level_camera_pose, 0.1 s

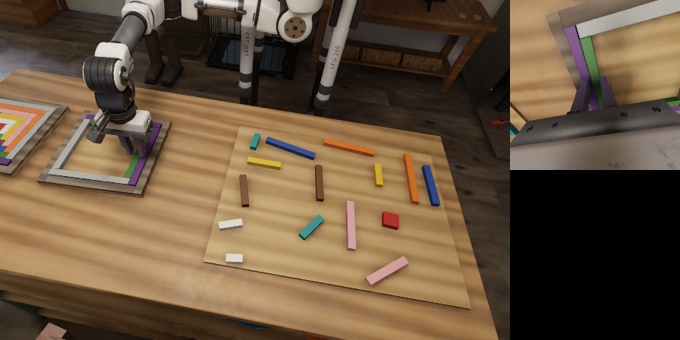R -268 593 508, 1 100 1, -99 0 12, 21. Base. Camera 641, 5 79 61, 100 -6 0
R433648377501600501401500512021 B500500500

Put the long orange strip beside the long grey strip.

R439643377500600501401500512031
